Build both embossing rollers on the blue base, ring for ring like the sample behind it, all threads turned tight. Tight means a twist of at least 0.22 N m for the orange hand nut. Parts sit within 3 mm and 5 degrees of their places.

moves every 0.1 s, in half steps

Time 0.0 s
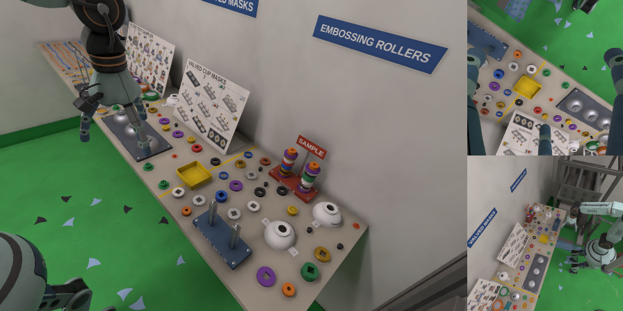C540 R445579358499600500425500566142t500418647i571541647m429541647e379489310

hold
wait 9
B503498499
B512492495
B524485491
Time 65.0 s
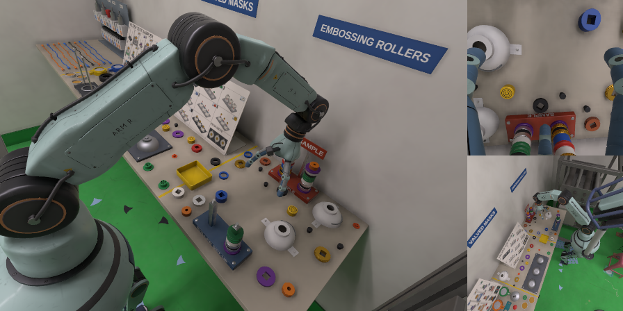C540 R545627384477597488481507598142t500418646i571541647m429541647e490529354

R519534529493516503500
R517538525493516503500
R513544520493516503500
R512546515493516503500
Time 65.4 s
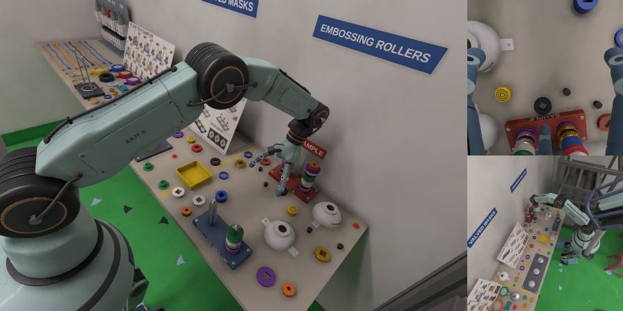C540 R548636389473595486493513599142t500418646i571541647m429541647e496542359

R508546510493516503500
R504548508493514503500
R502546504
R502542501500502500500
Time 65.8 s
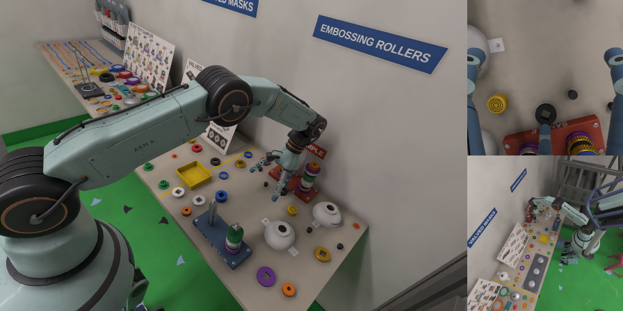C540 R549645391470594484502517598142t500418646i571541647m429541647e499552361

R500524500
hold
R500500500
hold
hold
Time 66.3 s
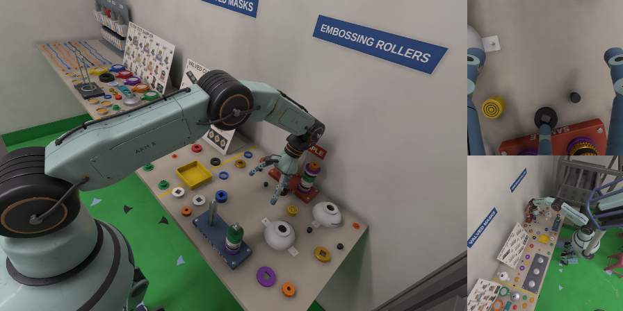C540 R549649391470594484502517598142t500418646i571541647m429541647e500554361

R500506500
R500512500
R501516503
R501516503
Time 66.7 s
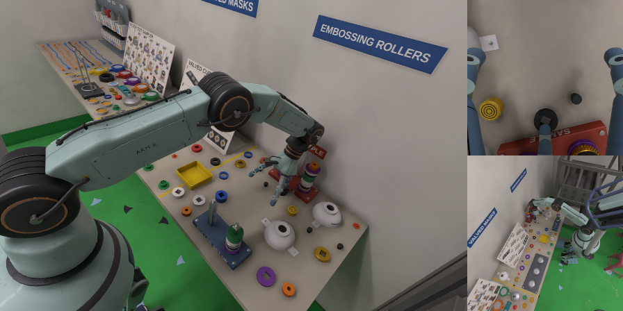C540 R549651391470594484502517598142t500418646i571541647m429541647e500556362

R500516500
R500514500
R495512497
R491508492
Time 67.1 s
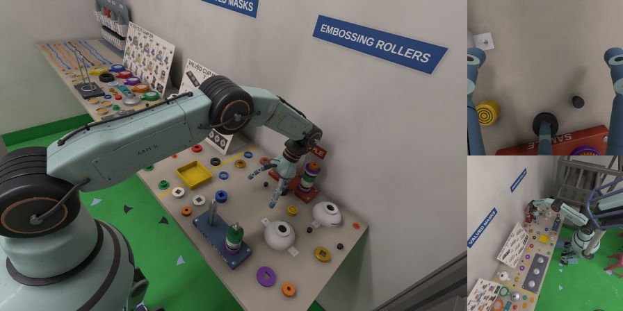C540 R549654391470594484502517598142t500418646i571541647m429541647e500557362

R484502485
R480500482
R480500482
R484498485
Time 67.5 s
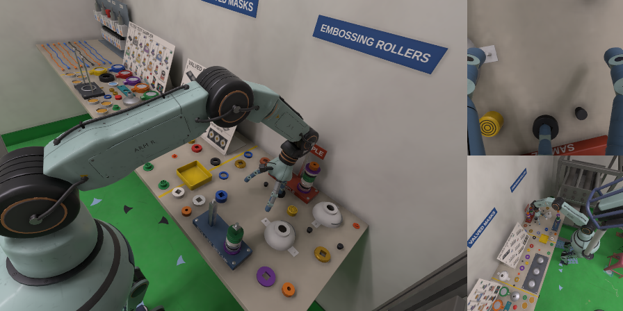C540 R546655388470594485502517599142t500418646i571541647m429541647e499551360

R488498490
R491496492
R493492496
R498486499
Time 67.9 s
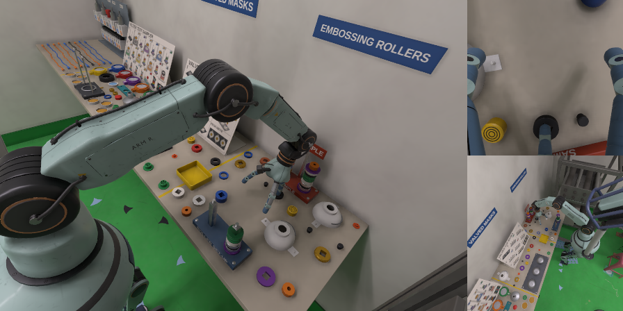C540 R543654386470594485502517599142t500418646i571541647m429541647e498548360

R500478500
R500472500
R500470500
R500472500
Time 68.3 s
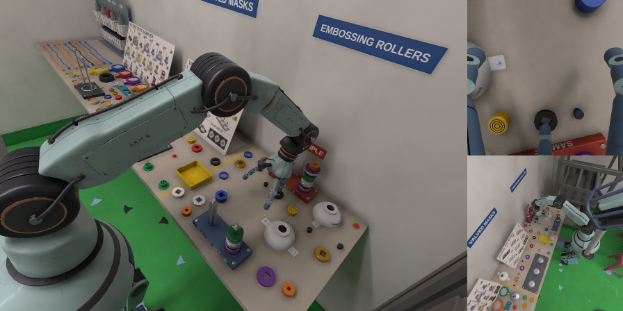C540 R543648386470594485502517599142t500418646i571541647m429541647e497544359

R500482500
hold
R500500500
hold
Rt500506500i495497500m505497500
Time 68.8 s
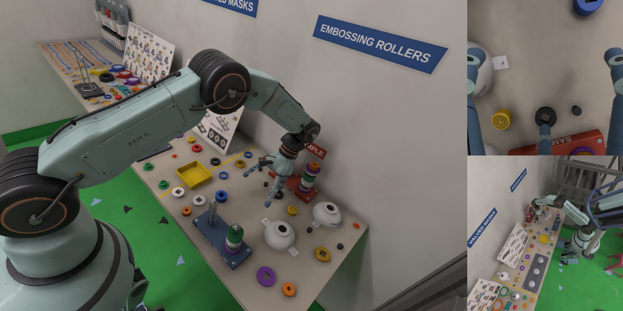C540 R543646386470594484502517599142t500418646i571541647m429541647e496543359

R502494501t500513500i490494500m510494500
R503488502t500512500i491495499m509495499
R508488503t500510500i491495499m509495499
R513492506t500506500i491495500m509495500
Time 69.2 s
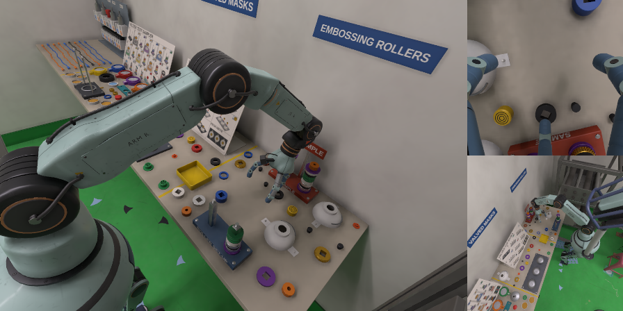C540 R544644386470594484502517598119t500433647i559534647m441534647e496543359

R516498508t500505500i490494500m510494500
R514502507501500498500t500505500i490494500m510494500
R514504507503498495500t500506500i490494500m510494500
R514502507506496492500t500507500i490494500m510494500
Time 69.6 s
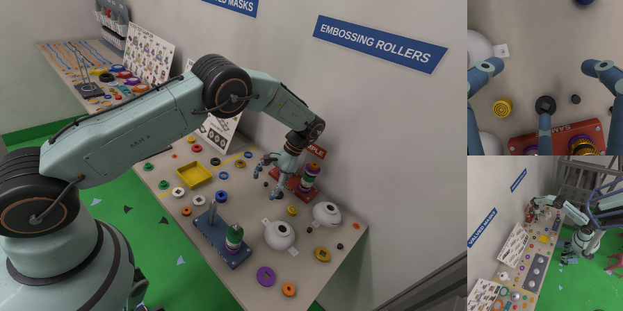C540 R547644388471595485502516599099t500438647i548528647m452528647e497546359

R514502507506496492500t500508500i490494500m510494500
R514502507506496492500t500508500i490494500m510494500
R514504507506496492500t500509500i489494500m510494500
R514504507507496490500t500508500i491495500m509495500
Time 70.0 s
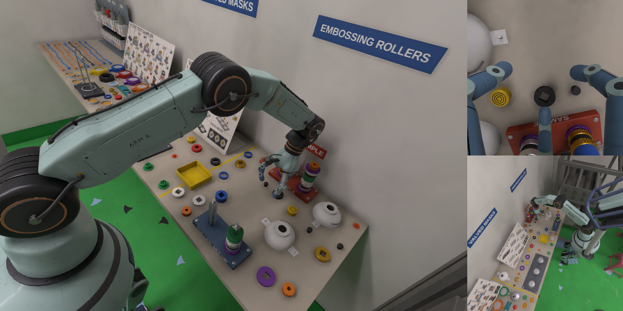C540 R551645390479597489500511599071t500450647i535520647m465520647e497545359

R514506507507496490500t500511500i495498500m505498500
R513506506506494492500t500512500i497498500m504498500
R513506506506494492500t500505500m502499500
R513506506506496492500t500503499i493496498m507496498
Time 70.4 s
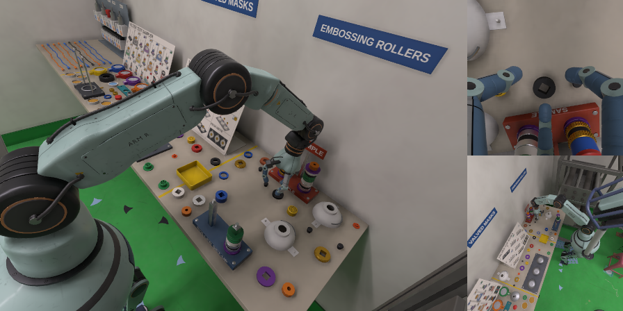C540 R554646391485599493496507600058t500460647i531518647m469518647e496543358

R513508506504496491500t500504500i499500500m501500500
R513510506505496489500t500505499i495498499m504497499
R511510505507496490500t500504500i502501501m497501501
R511510505506496492500
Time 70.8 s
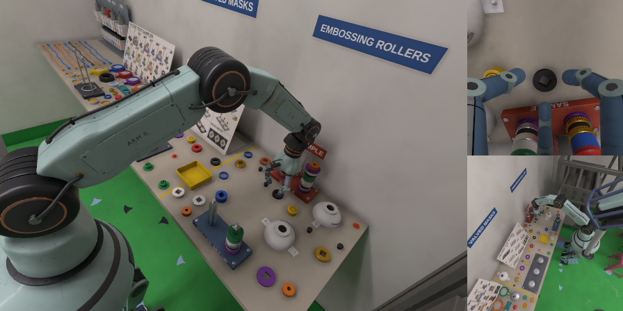C540 R557648392492600496494503600051t500465646i528516646m472516646e496542358

R511512505504496491500
R507514504504496491500i502501500m499501500
R505514503506496492500
R505514503504496493500
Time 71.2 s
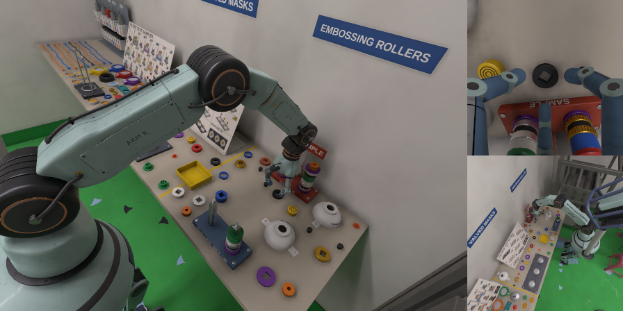C540 R559651394499600500491500600053t500465646i530517647m470517647e496542358

R506516502
R505518503
R503518502
R500516500
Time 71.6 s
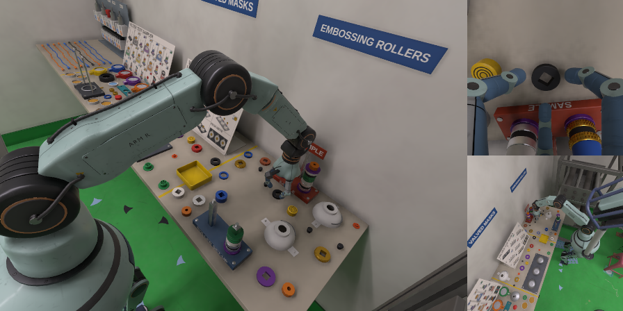C540 R560655394500600500490500599054t500465646i530517647m470517647e497544359

R500510500
hold
hold
hold
R504512505
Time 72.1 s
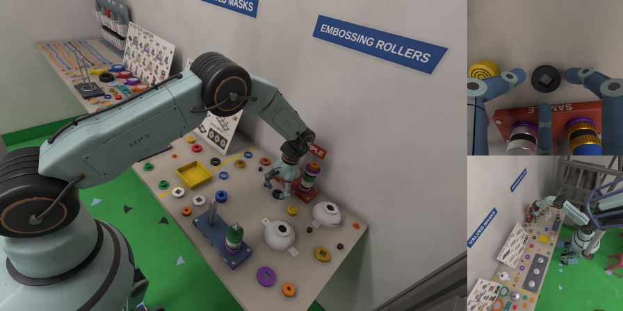C540 R560656394500600500490500599054t500465646i530517647m470517647e497545359

R507526507
R506530506
R502528504
R502516501
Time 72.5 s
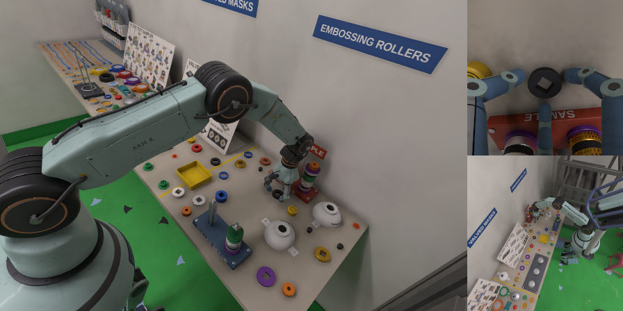C540 R561662395500600500490500599054t500465646i530517647m470517647e499550360

hold
hold
hold
Rt500504500i496498500m504498500
hold
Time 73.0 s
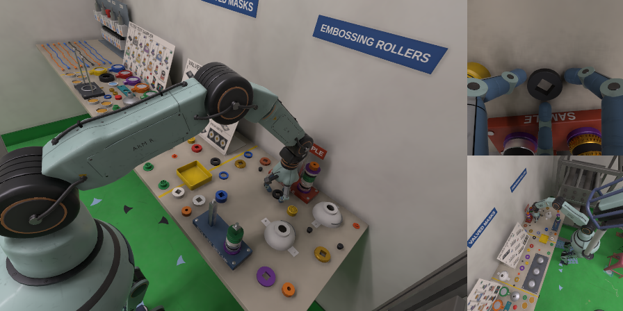C540 R561662395500600500490500599052t500466646i530517646m471517646e499550360

Rt500504500i496498500
R500502500498500499500t500504500i496498500m504498500
Rt500504500i496498500m504498500
Rt500504500i496498500m504498500
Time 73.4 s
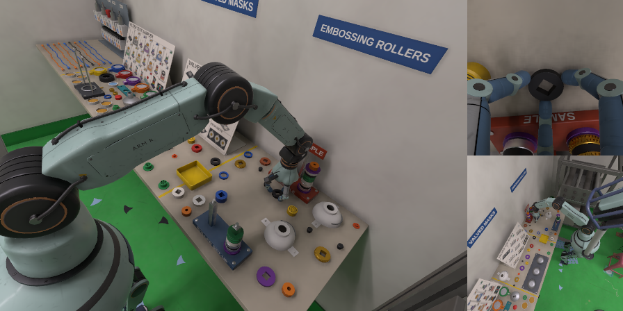C540 R561662395500600500490500600042t500472646i527515647m476514647e499550360

Rt500499500i496498500m499500500
R501502498t500502499i496498499m503498499
Rt500506498i492495497m508495497
Rt500510497i489494496m512493495
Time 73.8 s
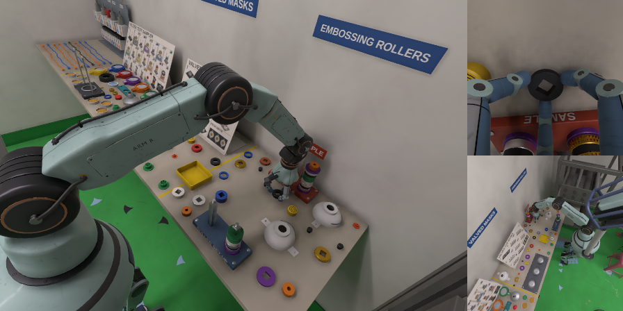C540 R561662395500600500490500600040t500472646i525515646m477514646e499550360

R500488500t500509497i490494496
R500466500m510494496
R499438497502496501500
R496414495502490501500
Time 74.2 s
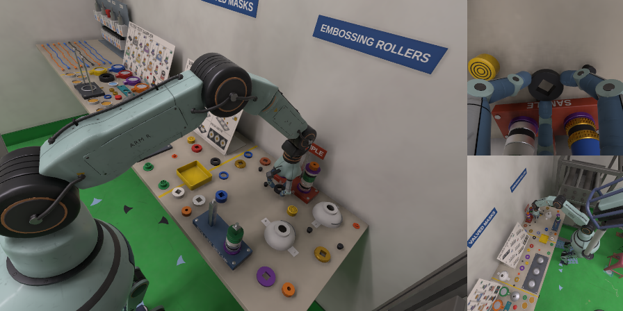C540 R561653395500600501488499599039t500473646i525515646m477513646e497545359

R489404488500484500500
R483404479498480499500
R474410466500478500500
R464420452499478502500
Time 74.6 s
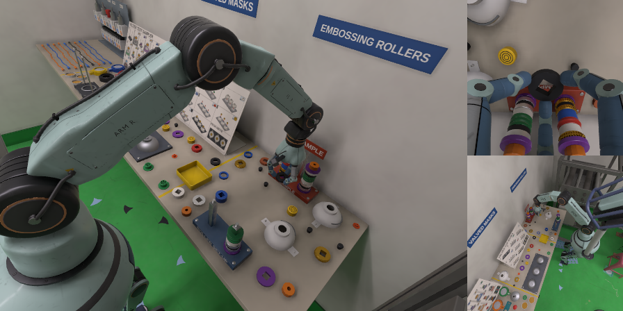C540 R556632389501600501473499596039t500473646i525515646m477513646e490529354

R453436440499478502500
R444450429499478502500
R440468424499478502500
R437482420497478501500
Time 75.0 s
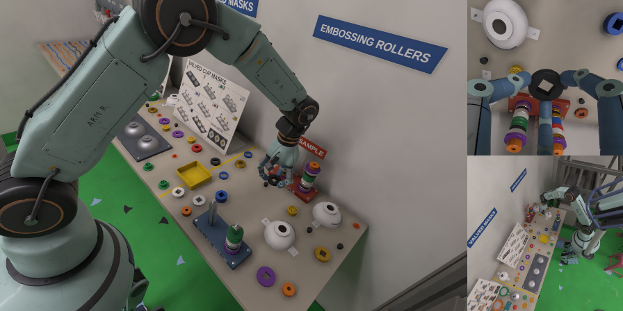C540 R546623376500600501459499591039t500473646i525515646m477513646e479513345

R436492419497478501500
R436498419499478502500
R434500418499478502500
R434500418497478501500
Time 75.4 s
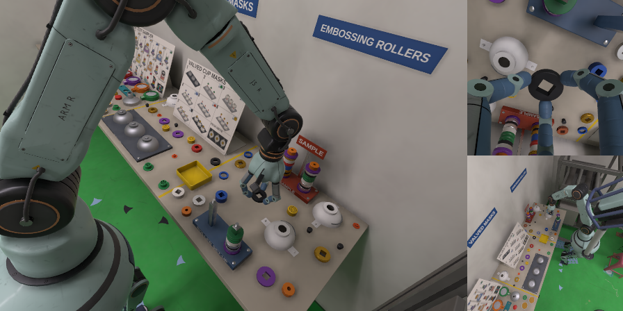C540 R532622358500600501444500583039t500473646i525515646m477513646e469503336

R436500419497478501500
R439502422499478502500
R447506431499482502500
R461510450499486502500
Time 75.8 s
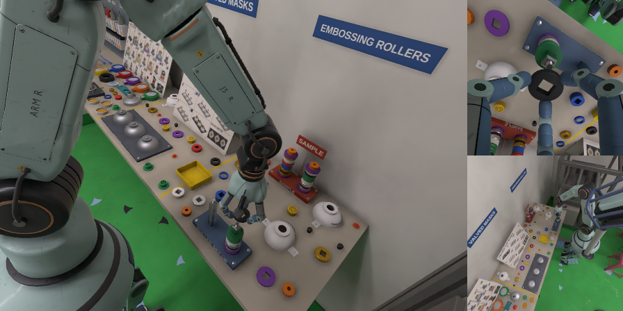C540 R518623340500600501431500572039t500473646i525515646m477513646e459497330

R477510470497490501500
hold
hold
hold
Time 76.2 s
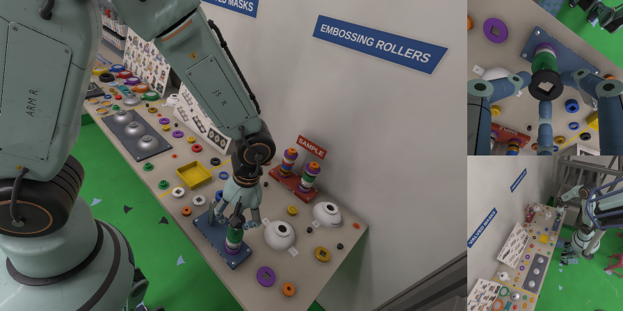C540 R516624337500600500429500570039t500473646i525515646m477513646e458497329

R500500500
R500506500
R503514499500502500500
R503520499
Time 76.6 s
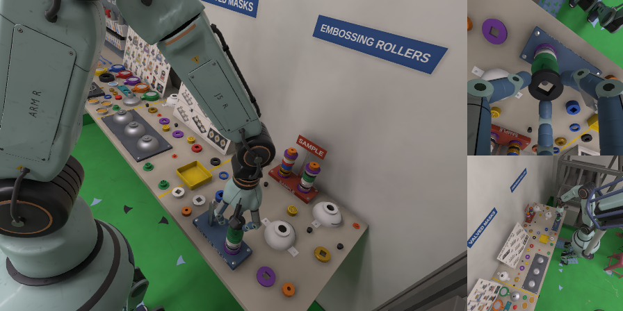C540 R516626337500600500429500571039t500473646i525515646m477513646e460497329

R503522499502502501500
R502524501
R500524500
R500526500
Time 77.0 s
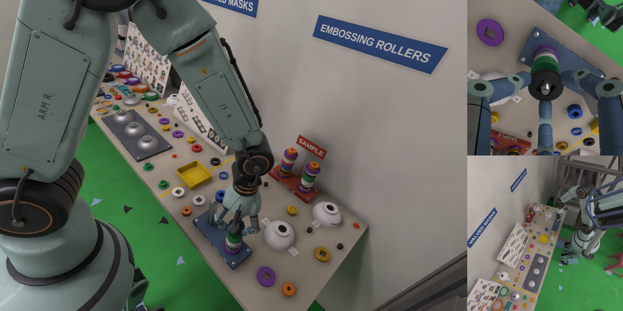C540 R517631337500600500430499571039t500473646i525515646m477514646e464499330

R500532500
R498528499m509493496
R498514499
hold
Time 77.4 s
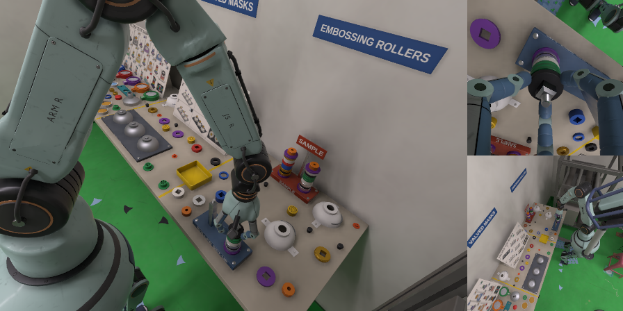C540 R517636337499600500430499571039t500473646i525515646m477513646e468501330

hold
Rt500506498i493495498m507495497
Rt500502499i498498499m503498499
Rt500499500i501501500m499501500
Rt500497500i503502500m498502500
R500500500t500495500i504503500m496502500
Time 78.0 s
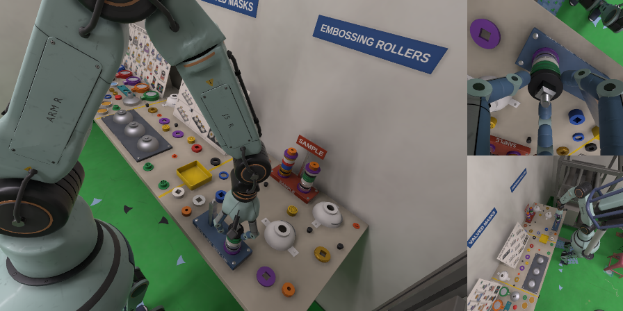C540 R516636337500600500430499571043t500471646i526515646m475514646e468501330

Rt500493500i506503500m493504500
Ri504502500m494503500
hold
R500496500m499501500
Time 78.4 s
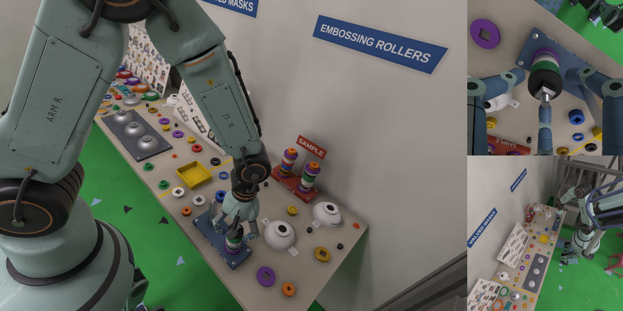C540 R516636337500600500430499571055t500464646i531518646m469518646e468501330

R500476500
R499454502
R490432515500506500500
R479424532500512500500
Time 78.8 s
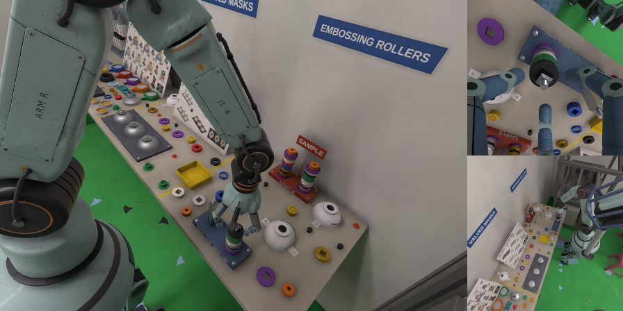C540 R516627338500600500431500572056t500464646i531518646m469518646e460497329

R461446556500516500500
R448476576502518501500
R441494586502518501500
R439500589502518501500
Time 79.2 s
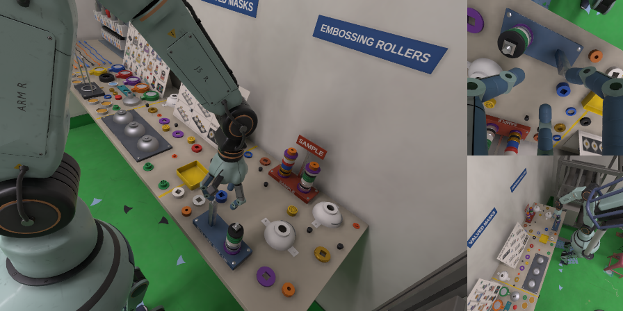C540 R507619351500600500440500580056t500464646i531518646m469518646e449493331

R440508587502518501500
R441518586502518501500
R444538581502518501500
R451558571502518501500
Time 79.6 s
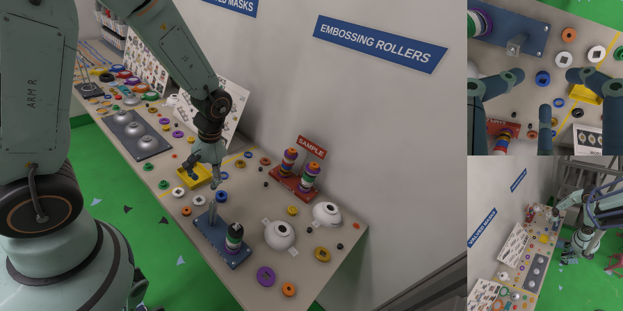C540 R492623371501600500452501588056t500464646i531518646m469518646e447494336

R462580554502518501500
R477592535502518501500
R488600518502518501500
R496600507502516501500
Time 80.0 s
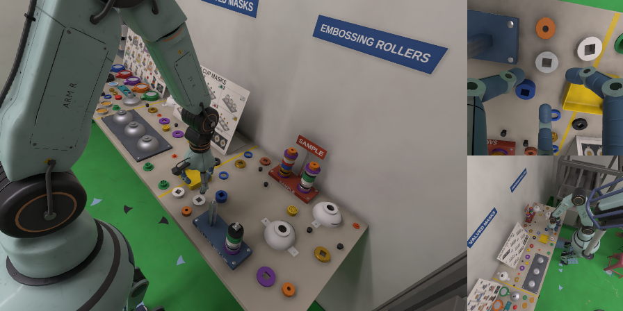C540 R486642380500600499465501594056t500464646i531518646m469518646e458503350

R499584502502510501500
R500560500
R498530499501502498500
hold
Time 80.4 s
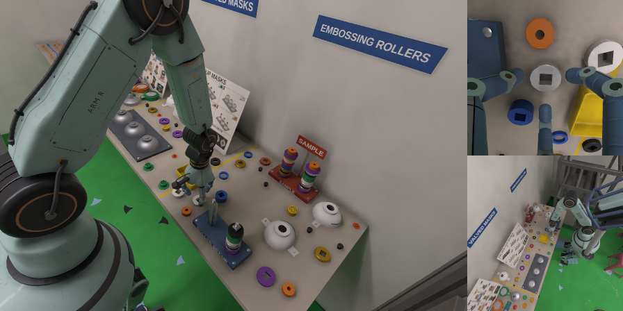C540 R486656380500600500470500595056t500464646i531518646m469518646e466511358

hold
R500500500
R502504501
R502514504
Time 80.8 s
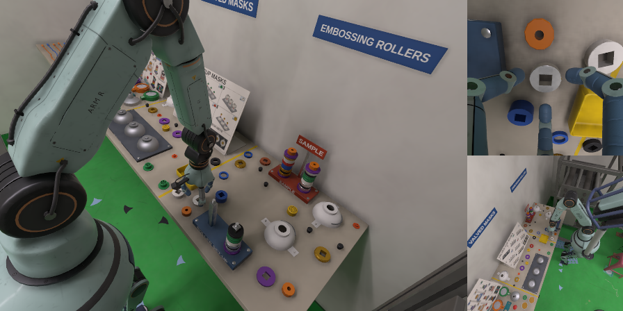C540 R486656380500600500470500595056t500464646i531518646m469518646e466511359

R501524506
R501528506
R502526501501500503500
R500514500
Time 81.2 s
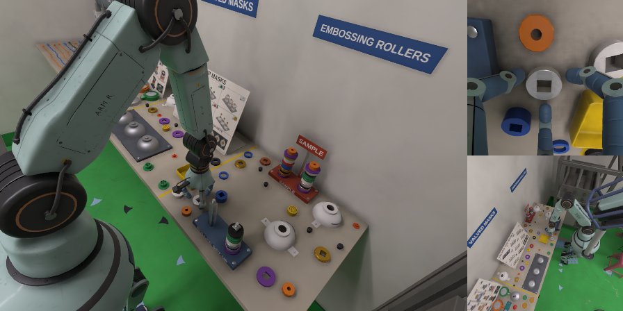C540 R487662381499600500470500595056t500464646i531518646m469518646e470516362

R500504500
hold
hold
Rt500504500i497498500m504498500
hold
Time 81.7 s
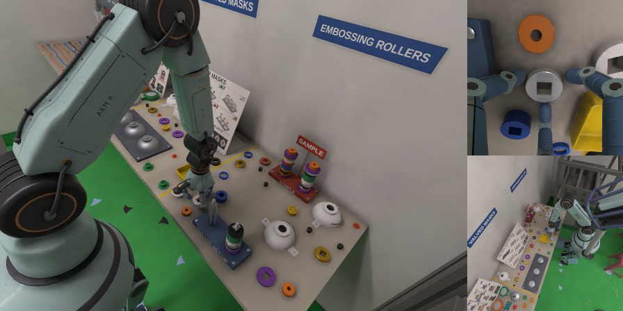C540 R487662381499600500470500595053t500466646i530518646m471517646e470516362

Rt500504500i497498500m504498500
Rt500504500i497498500m504498500
Rt500504500i497498500m504498500
Rt500499500i497498500m503498500
Ri497498500m504497500
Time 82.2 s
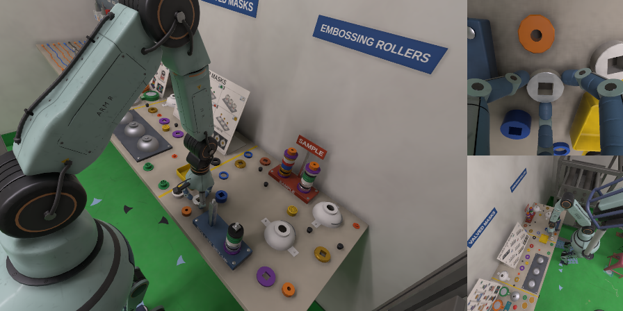C540 R487662381499600500470500595044t500470646i527515646m475515646e470516362

Rt500502500i498499500m502498500
Rt500508498i492496497m508495497
Rt500513496i486493494m514492493
R500490500t500514495i484491493m516491492
